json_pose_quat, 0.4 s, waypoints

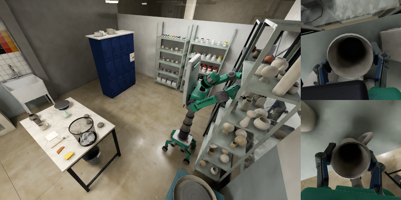R 421 -51 545, 27 -15 -95, -50 -87 0, 65. L 686 350 541, 31 0 -95, 1 -100 0, 78. Base. Camera 173 -1430 1397, -42 67 -62, 83 55 3
{"right": {"position": [0.421, -0.051, 0.545], "rotation": [0.040, 0.954, -0.255, 0.151], "gripper": 0.065}, "left": {"position": [0.686, 0.350, 0.541], "rotation": [0.000, -0.987, -0.004, -0.159], "gripper": 0.078}, "base": [0.000, 0.000, 0.000]}

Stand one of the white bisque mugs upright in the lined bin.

{"right": {"position": [0.421, -0.051, 0.554], "rotation": [0.049, 0.947, -0.253, 0.193], "gripper": 0.055}, "left": {"position": [0.688, 0.352, 0.567], "rotation": [0.003, -0.959, 0.000, -0.285], "gripper": 0.069}}
